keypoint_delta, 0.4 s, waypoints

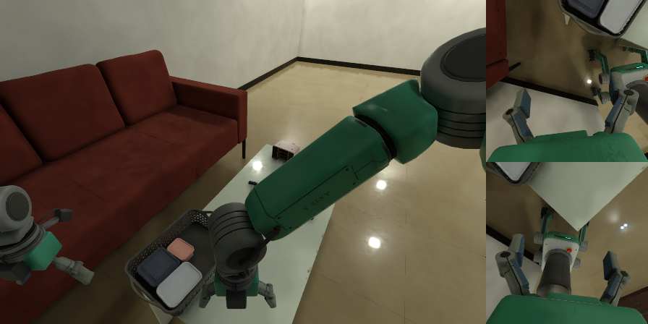R -11 495 198, 0 100 0, 100 0 0, 116. L -398 489 240, 0 100 0, 100 0 0, 116. Base. Head 0 36. Camera 1230, 0 59 81, 100 0 0

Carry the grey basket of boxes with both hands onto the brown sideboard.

R500500500501500501501501501 L500500501501500499501500499 B518438574
